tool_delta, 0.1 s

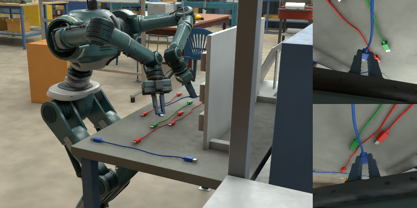R 15 490 1509, 13 88 -45, 96 0 28, 15. L 164 491 1757, 45 88 15, -32 0 95, 15. Base. Camera 555, 0 29 96, 100 0 0

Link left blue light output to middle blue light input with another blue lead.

R502530493491501484485 L482486504509499516485
